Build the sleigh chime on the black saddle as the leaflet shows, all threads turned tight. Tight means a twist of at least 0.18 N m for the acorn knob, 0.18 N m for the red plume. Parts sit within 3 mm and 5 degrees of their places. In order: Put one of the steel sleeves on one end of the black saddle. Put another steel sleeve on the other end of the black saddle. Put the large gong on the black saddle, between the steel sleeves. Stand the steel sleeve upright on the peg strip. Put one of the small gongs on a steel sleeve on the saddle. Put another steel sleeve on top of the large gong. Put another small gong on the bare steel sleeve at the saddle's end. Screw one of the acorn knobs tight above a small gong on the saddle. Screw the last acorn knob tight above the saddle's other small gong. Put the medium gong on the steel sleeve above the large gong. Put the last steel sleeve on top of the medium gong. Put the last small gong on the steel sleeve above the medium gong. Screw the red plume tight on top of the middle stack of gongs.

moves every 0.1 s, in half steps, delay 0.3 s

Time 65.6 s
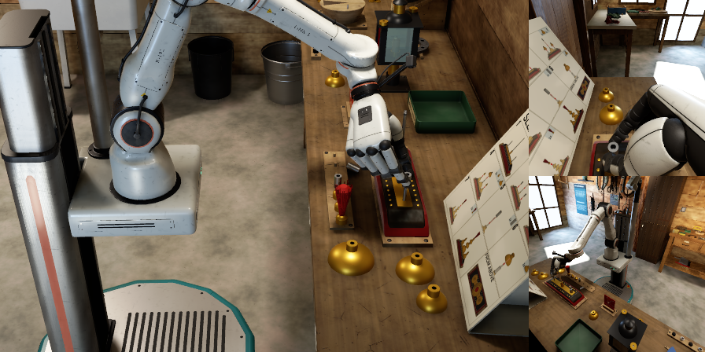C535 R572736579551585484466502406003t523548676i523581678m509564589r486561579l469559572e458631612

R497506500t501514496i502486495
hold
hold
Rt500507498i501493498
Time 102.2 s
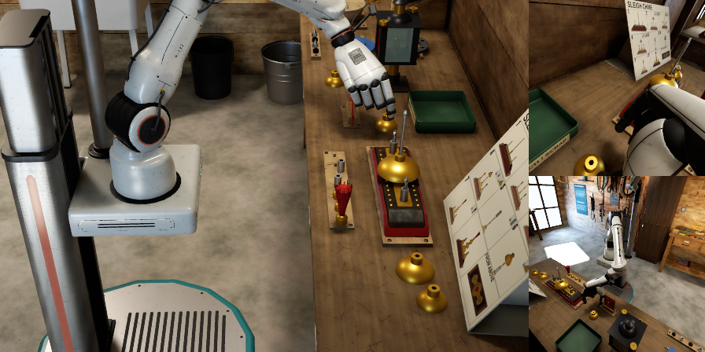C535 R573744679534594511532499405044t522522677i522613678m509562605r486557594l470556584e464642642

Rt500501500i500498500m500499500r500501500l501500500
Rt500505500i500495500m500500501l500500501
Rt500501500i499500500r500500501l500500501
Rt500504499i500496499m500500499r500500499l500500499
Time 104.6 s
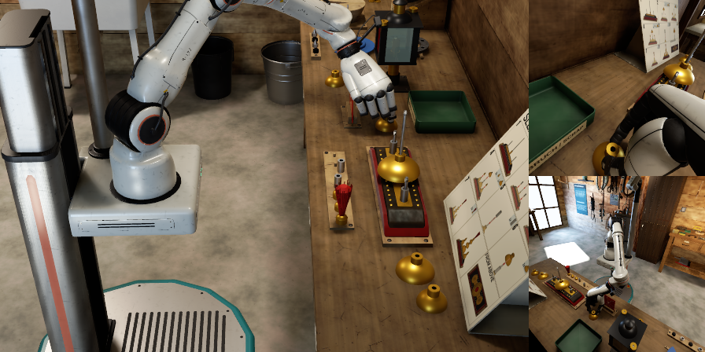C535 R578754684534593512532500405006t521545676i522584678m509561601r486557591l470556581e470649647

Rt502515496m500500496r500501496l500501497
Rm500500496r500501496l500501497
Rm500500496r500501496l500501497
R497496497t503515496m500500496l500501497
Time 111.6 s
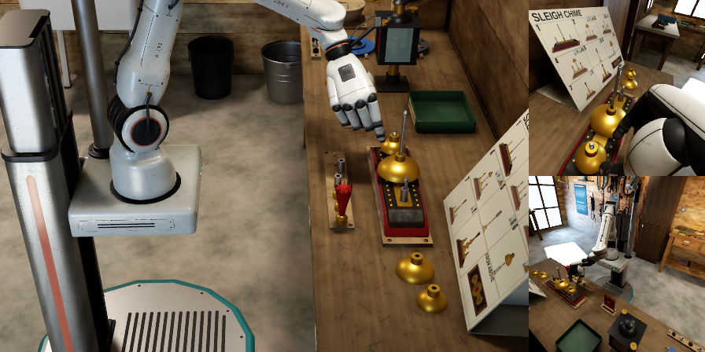C535 R562733629542591500502500400023t522536677i521598679m509561600r486558588l470555580e449629621

R414538495500504492500r500500503
R428536496500504492500m500501502l500501502
R448532497500506492500
R473524498
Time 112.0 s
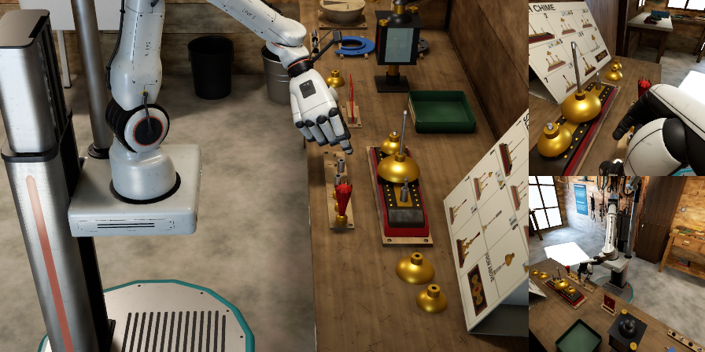C535 R542741628550587500499500400023t522536677i521598679m509561604r486558592l470555583e437626618

R489514497500502500500
R497504497
hold
hold
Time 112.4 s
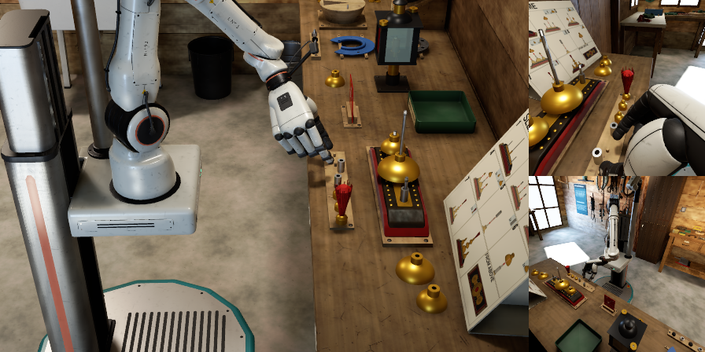C535 R533747627555584498497500400023t522536677i521598679m509561605r486558593l469556584e434625617

hold
hold
R500500500
R500502500
hold
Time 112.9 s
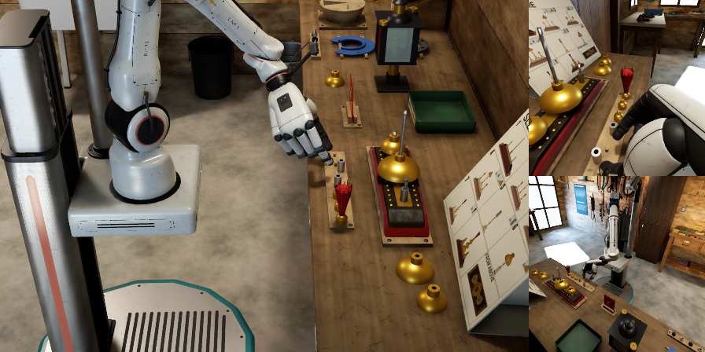C535 R533748627555584498496500400023t522536677i521598679m509561605r486558593l469556584e435625617

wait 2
R516514496t500505500i501493499
R531530496
R535536497t500505500i500494500
R531528498t500504500i500496500
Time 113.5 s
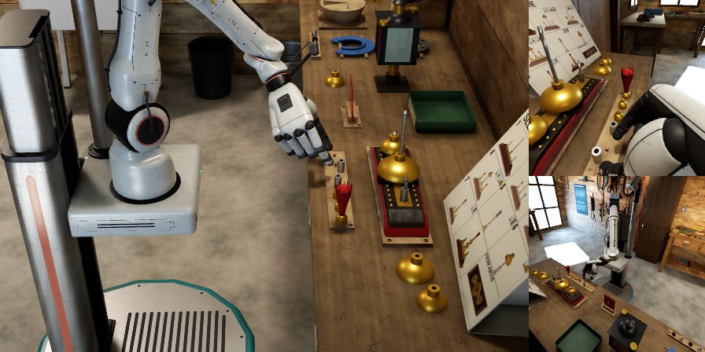C535 R533748627555584498496500400023t522536677i521598679m509561605r486558593l469556584e435625618

R520518498t500504500i500496500
R510508499t499504500i500495500
Rt499504500i500495500
Rt500504500i501495500
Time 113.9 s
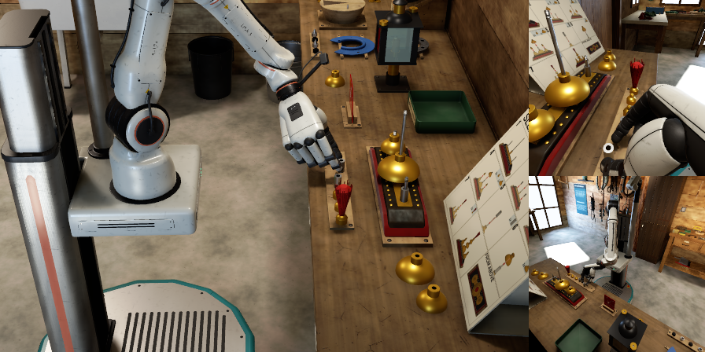C535 R540755627554584498496500400013t522542677i522591678m509561605r486558593l469556585e444628623

R500498497t500504500i500495500
R500500497t500505500i500495500
Rt500502499i500497499
Rt501508497i501492497m500500498r500500498l501500498
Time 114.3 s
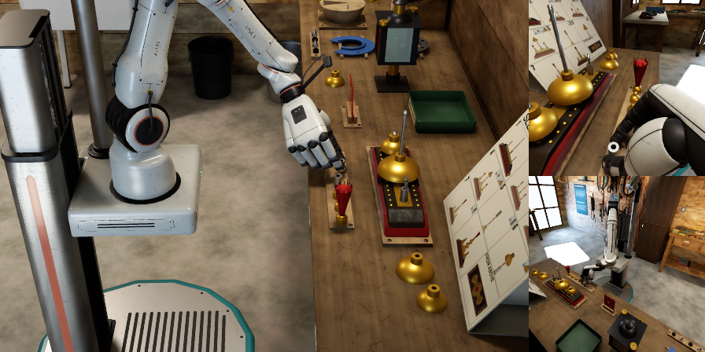C535 R541756627555584498496500400005t521547677i522585678m509562605r486558593l469556585e445628623

R499496499t501513495i502487495m500499495r500500496l501501496
R499480499t501515495i502487495r500500496
R500458497i502487495m500500495r500500496l501501496
R509432492t502514496m500500495r500500496l501501497
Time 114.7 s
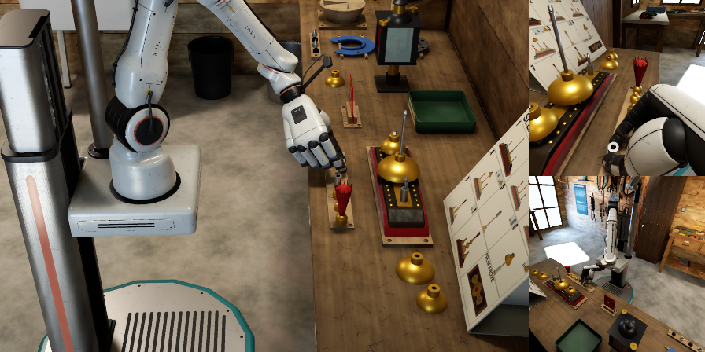C535 R541756627555584498496500400003t521548676i522582678m509562605r486558593l470556584e445628623

R519414485500502500500r500501496l501501497
R531402477500504500500m500500496r500501496l500501497
R538400470500506500500m500500496r499501496l500500497
R542400466m500500496r499501496l500501497
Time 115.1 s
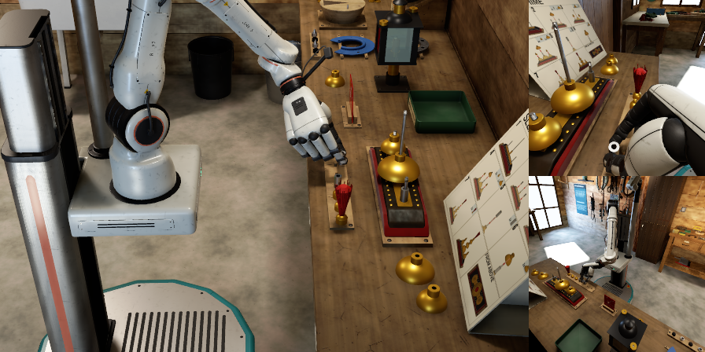C535 R542748626555584498497500400001t520549676i523582678m509561598r486558587l470557579e440627620

R545404466500504497500m500501496r499501496l500501497
R547404465
R548404464499504499500m500502498r500502498l500501498
R545412463499506499500
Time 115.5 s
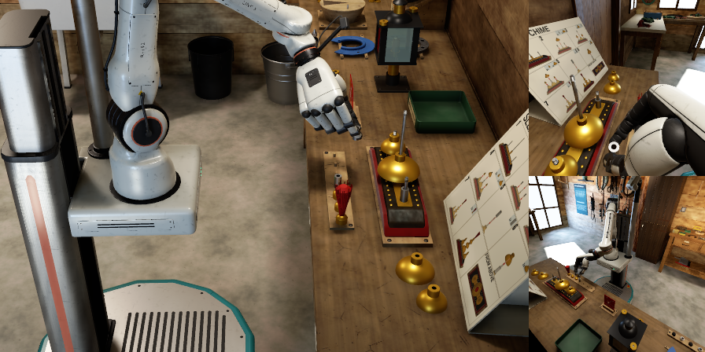C535 R550726621554584497494500400001t521549676i523582678m510561593r486559582l470558575e433625614

R545420466
R538442470
R528466477500504497500
R515484486
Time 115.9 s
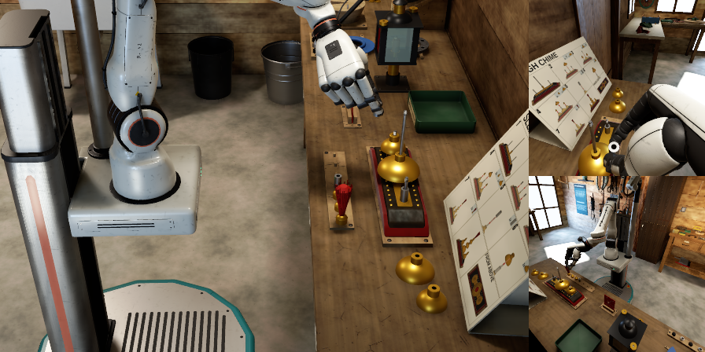C535 R560706613554584496491501400002t521549676i523582678m510564590r486560579l469560572e432625612

R504494496
hold
R497500500499500499500
R499500499
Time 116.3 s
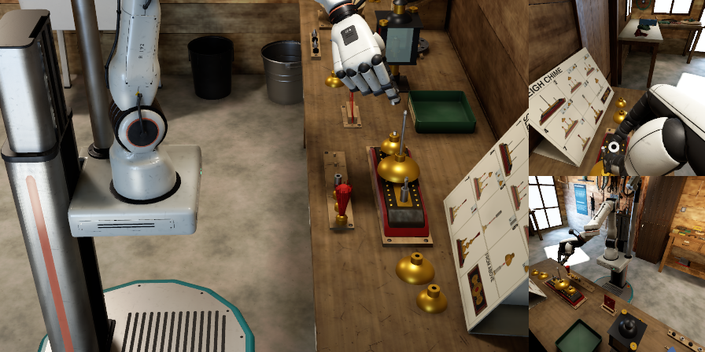C535 R567698608554584495489501401002t521549676i523582678m510564590r486561579l469560572e435625613

R503498497
R516498488
R528500477501500501500
R528504477
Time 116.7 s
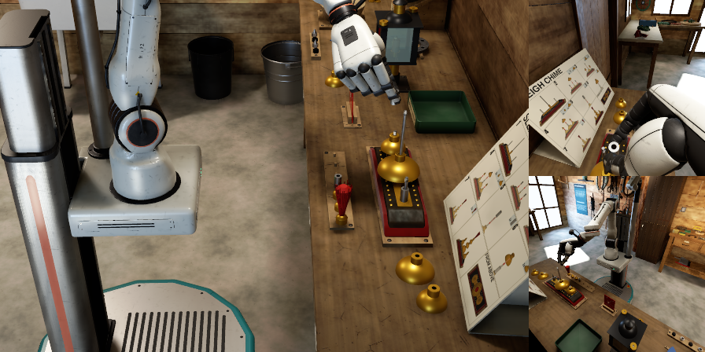C535 R567698608555584494489501401002t521549676i523582678m510564590r486561579l469560572e435625613

R519504485501500501500
R507502493
R502502496
R499504499t503514496i502487496m499500499
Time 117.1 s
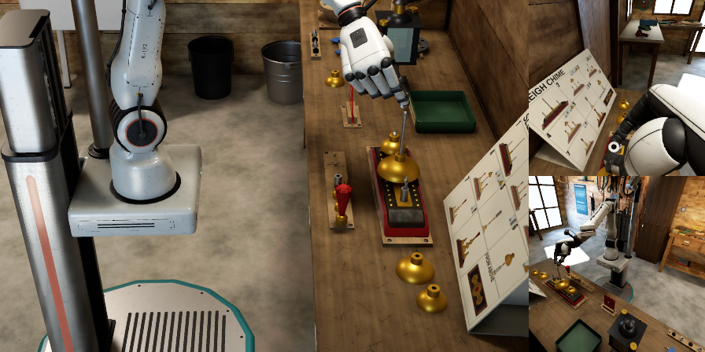C535 R572698605554584495489501401002t521549676i523582678m510564590r486561579l469560572e439626613

R499506499
R497506500
R496508498
R499508499
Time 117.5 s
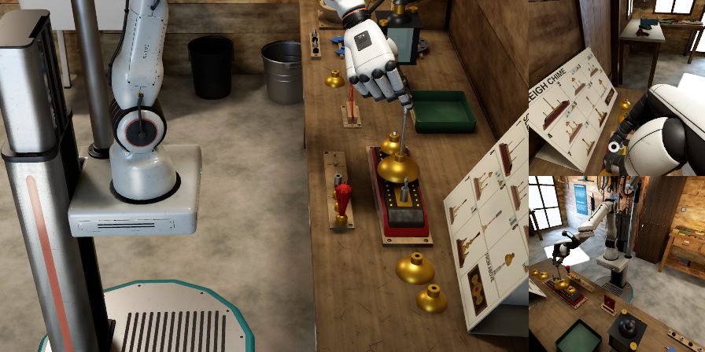C535 R573699604554584495489501401002t521549676i523582678m509564590r486561579l469560572e441626613

R499508499
R499504499
hold
hold
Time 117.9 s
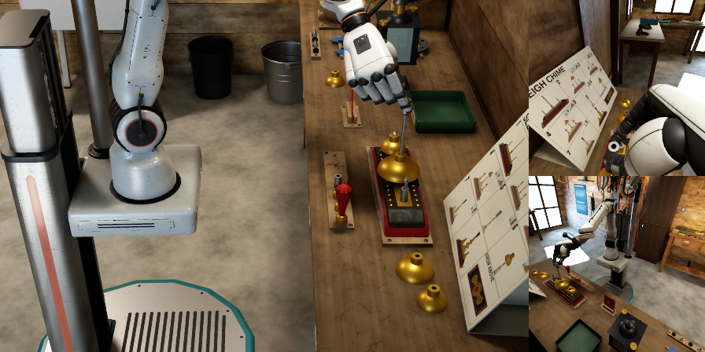C535 R573701604554584495489501401002t521549676i523582678m509564589r486561579l469560572e441626614

hold
hold
hold
R496498498
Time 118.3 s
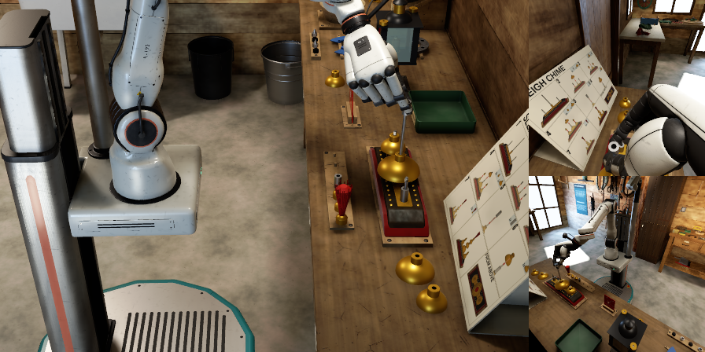C535 R573702604554584495489501401002t521549676i523582678m509564589r486561579l469560572e441626614

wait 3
R499516499
R499534499
R499552499
R499560499
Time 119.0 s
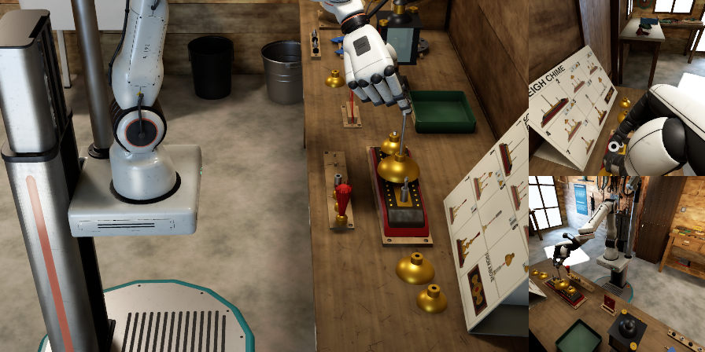C535 R573702604554584495489501401002t521549676i523582678m509564589r486561579l469560572e441626614

R497568500
R497566500
R497564500
R499556499
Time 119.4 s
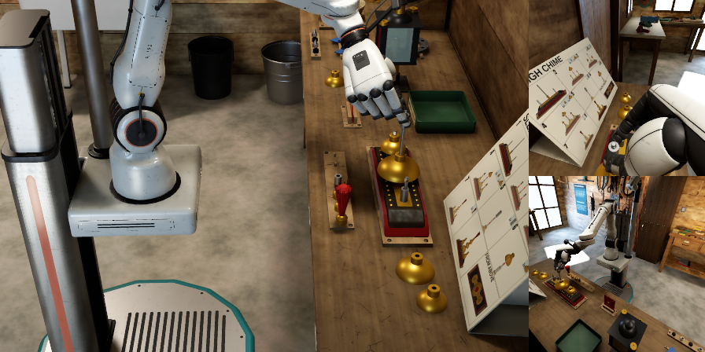C535 R573713604554584495489501401002t521549676i523582678m509564589r486561579l469560572e444627614

R499536499
R496518498
R496506498
hold
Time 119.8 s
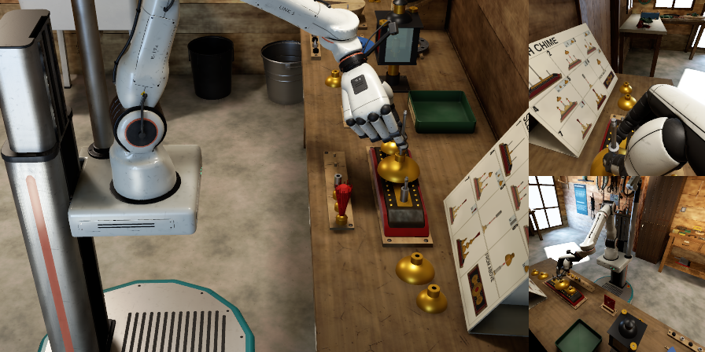C535 R573727604554584495489501401002t521549676i523582678m509564589r486561579l469560572e449628616

R499500499501500501500
hold
hold
Rt502510498i502490497
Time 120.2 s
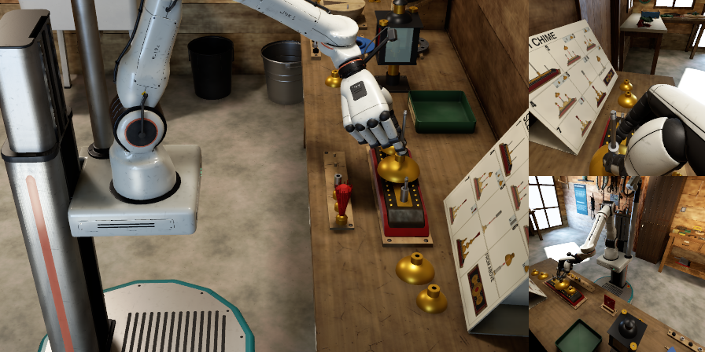C535 R573729604554584495489501401002t522549676i523582678m509564589r486561579l469560572e450629616

R497498500t501503499i501496499
R496498498t500499500i500501500
R496494498i499501500
R489482500t500499500i499502500
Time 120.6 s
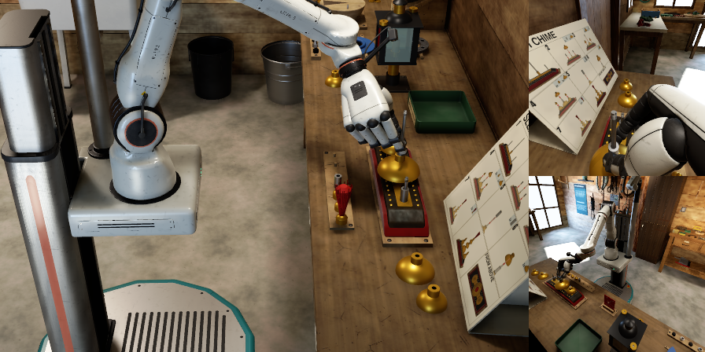C535 R573729604553584495489502401003t522549676i523582678m509564589r486561579l469560572e450629616

R479468501t500498500i499502500
R468462495499502499500t500494500i499507500m500499502r500499502l500499502
R461466482499508499500t500489500i499513500m500500503r500496505
R456482456499514499500t500488500i499514500m500498510r500498508l501497507
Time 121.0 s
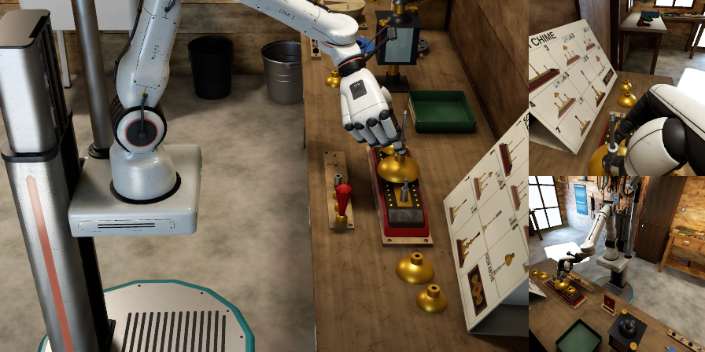C535 R572728604553585495489502401006t521547676i522584678m509564589r486561579l469560572e449628616

R452498430499518499500t500492500m500499506r500499506l502496506
R457512412500520497500m500499510r500500504l501498507
R465518404500520497500m500500508r500500503l501499505
R474524401499520499500r500500503l500501504
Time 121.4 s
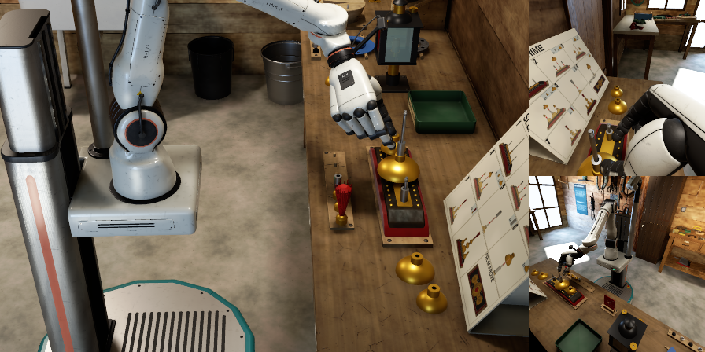C535 R564721600554584492483501401022t521536676i521596678m509563594r486557585l469558575e441626613

R481526400497520500500r500500503l500500502
R488528399496518498500r500500503l500500502
R494530399496516498500r500500503
R500530400497516497500
